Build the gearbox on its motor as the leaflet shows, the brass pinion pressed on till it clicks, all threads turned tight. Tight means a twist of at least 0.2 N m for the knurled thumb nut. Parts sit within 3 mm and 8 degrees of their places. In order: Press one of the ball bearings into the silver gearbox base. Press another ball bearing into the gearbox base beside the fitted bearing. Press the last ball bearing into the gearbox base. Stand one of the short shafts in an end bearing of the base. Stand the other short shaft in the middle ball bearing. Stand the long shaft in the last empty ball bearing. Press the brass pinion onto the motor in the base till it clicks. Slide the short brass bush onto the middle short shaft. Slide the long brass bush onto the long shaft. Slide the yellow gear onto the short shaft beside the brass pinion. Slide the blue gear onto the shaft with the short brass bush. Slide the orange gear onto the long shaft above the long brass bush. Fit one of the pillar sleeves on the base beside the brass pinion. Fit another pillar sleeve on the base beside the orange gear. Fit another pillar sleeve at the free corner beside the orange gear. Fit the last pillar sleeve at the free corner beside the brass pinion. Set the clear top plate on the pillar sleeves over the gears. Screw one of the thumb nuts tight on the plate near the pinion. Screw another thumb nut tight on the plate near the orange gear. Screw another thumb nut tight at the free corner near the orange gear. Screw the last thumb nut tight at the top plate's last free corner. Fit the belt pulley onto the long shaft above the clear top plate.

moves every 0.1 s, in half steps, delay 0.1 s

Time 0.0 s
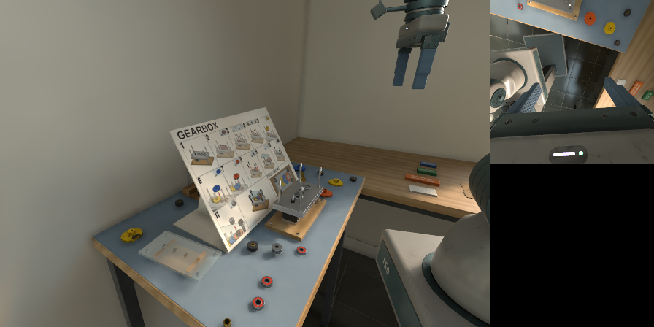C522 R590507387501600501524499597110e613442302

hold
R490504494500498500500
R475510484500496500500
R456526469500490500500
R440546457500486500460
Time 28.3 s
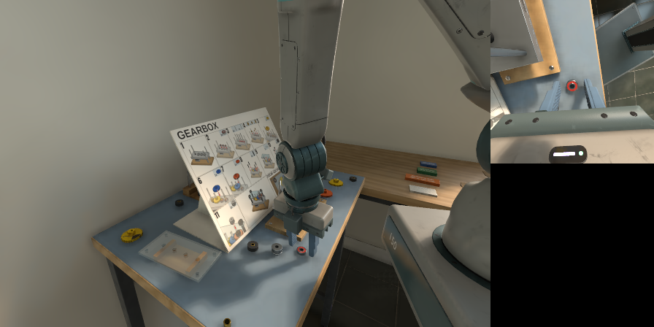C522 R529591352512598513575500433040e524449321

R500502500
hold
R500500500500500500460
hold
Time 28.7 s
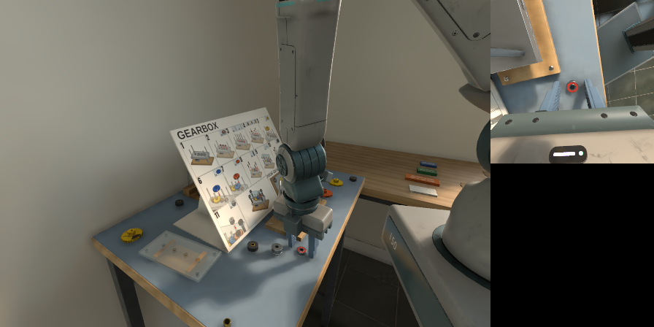C522 R529592352512598513575500433040e523449322

hold
hold
R500488500
R500470500
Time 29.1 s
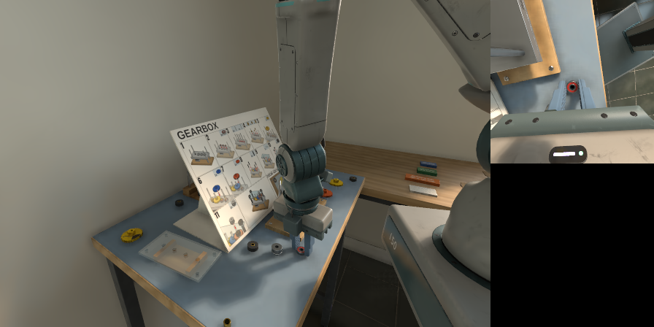C522 R529592352512598513575500433021e523449322

R500442500500498500500
R502416504500496500500
R502398508500494500500
R505392515500494500500
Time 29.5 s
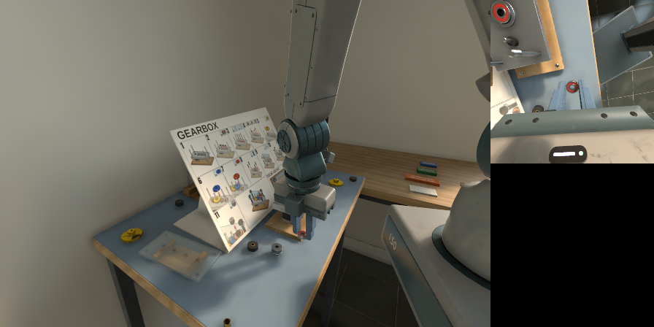C522 R529579353511599513576500435021e530443311

R505392525
R511396538501496498500
R517414559501494498500
R521442582501494498500
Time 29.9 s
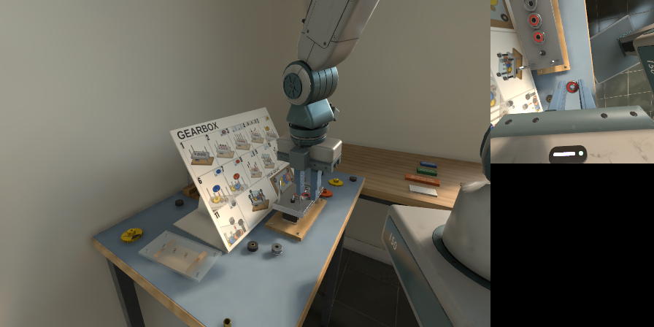C522 R531557358510599514578500438021e548433300

R524480599501494498500
R527516603500494500500
R528540601500496500500
R526552600502496501500
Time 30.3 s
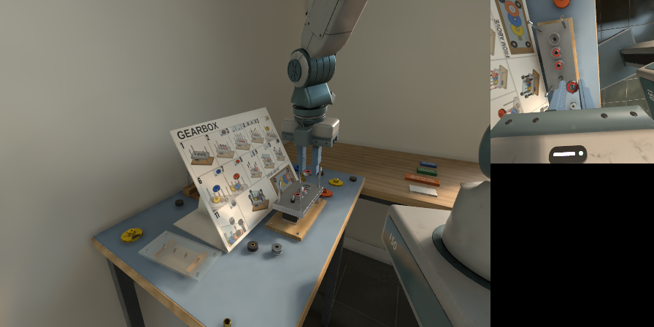C522 R536555377510599514581500441021e548432310

R525558594502494501500
R524562584502494501500
R519558562
R511548535500498500500
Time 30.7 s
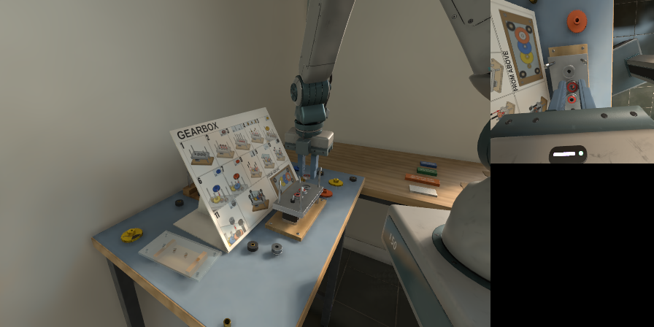C522 R541567396510598514583500444021e538440330

R503530514
R501516506
hold
R500502500
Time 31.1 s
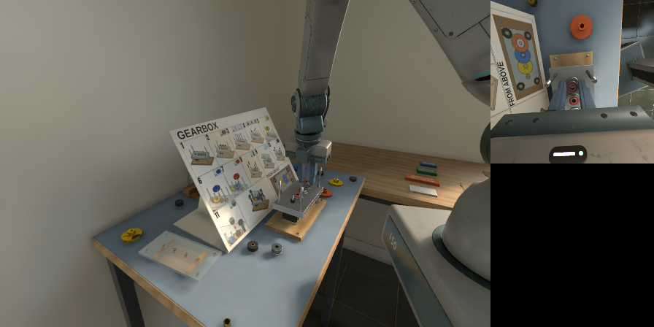C522 R542573399510598514583500444021e536444339

hold
hold
hold
R499504497496500502500
R498508496491500506500
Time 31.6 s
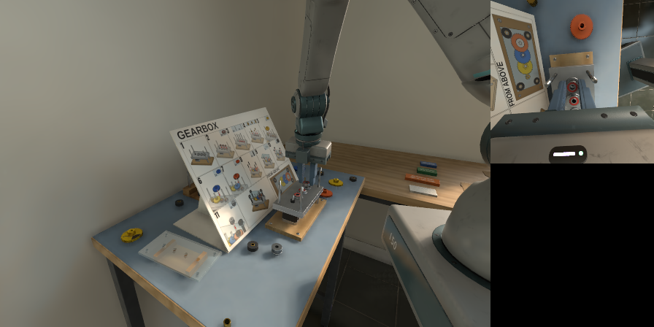C522 R542573399510599514583500444021e536444339

R498508499
R500506500
R500504500
R502502501
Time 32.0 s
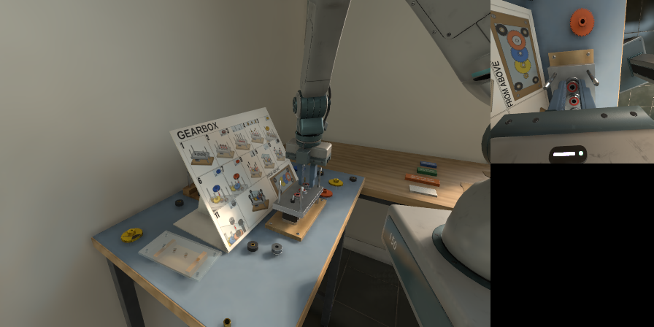C522 R541575399507599510583500444021e538444342

R502500504
R502502504
R502502501504500498500
R500504500509500494500
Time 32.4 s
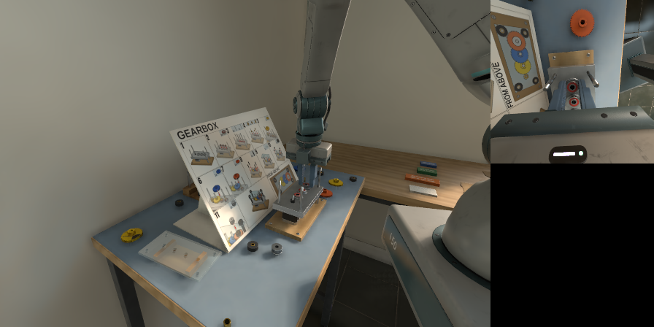C522 R542575399507599510583500444021e538444343

R498506499
R498506499
R498508499
hold
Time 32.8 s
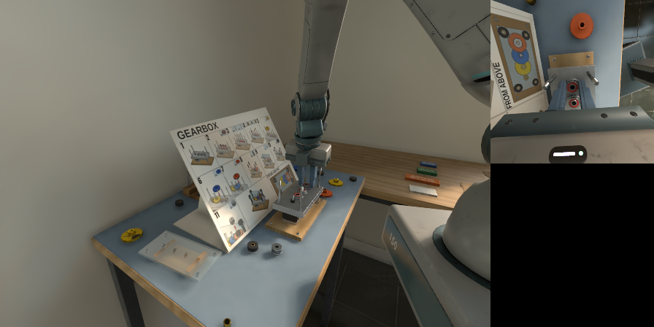C522 R542575399510598514583500444021e535445341

hold
R500504500
R500500500500500500510
R500500500500500500508
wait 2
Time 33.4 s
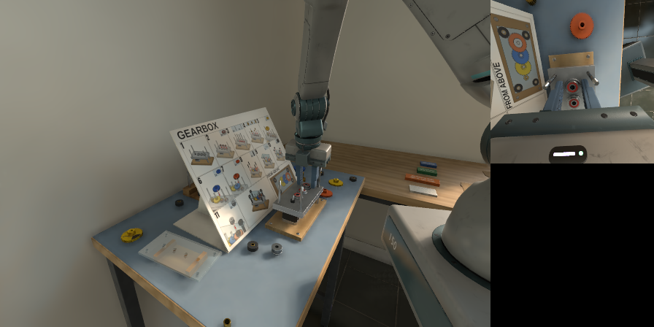C522 R542575399510598515583500444030e536445340

hold
R500496500497500501500
R498494499495500504500
R498492499491500506500
R498494496487500509500
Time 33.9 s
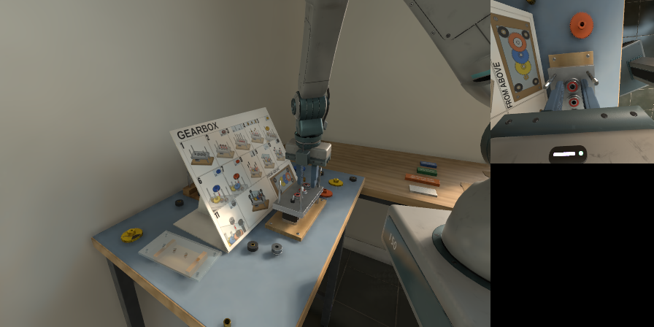C522 R542575399509599513583500444029e536445341

R498494496486500510500
R498494496486500510500
R499494497488500507500
R498496499492500505500
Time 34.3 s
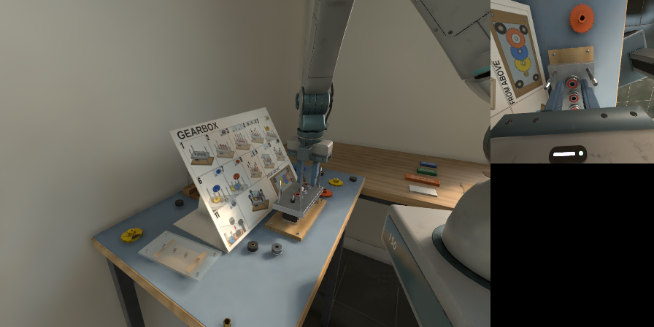C522 R541573398503600504583500444029e541443345

R498502499
R500504500499500502500
hold
R500502500499500502483
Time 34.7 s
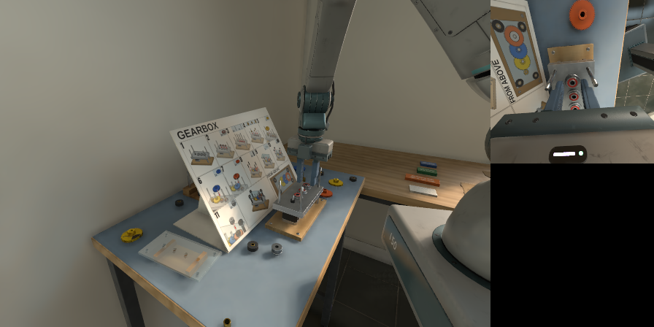C522 R541573398500600501583500444029e543443347

hold
R500502500500500500500
R500504500
R501508498
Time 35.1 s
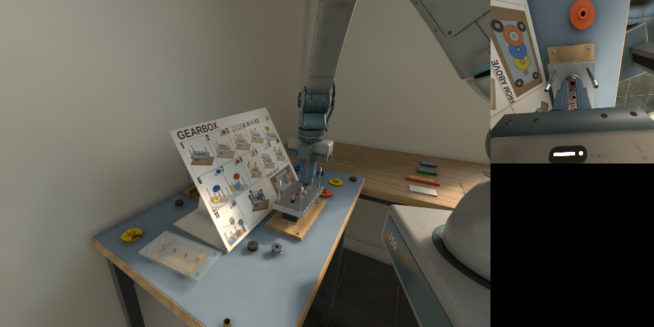C522 R541574398500600500583500444012e543443347

R501510498
R500512500
R500516500
R500518500
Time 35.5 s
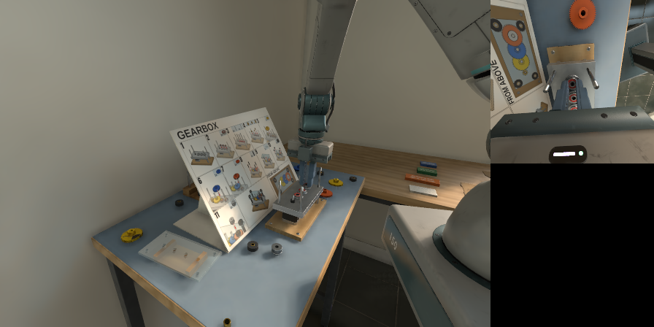C522 R541574398500600500583501444012e543444348

R500520500
R500522500
R500522500
hold
hold
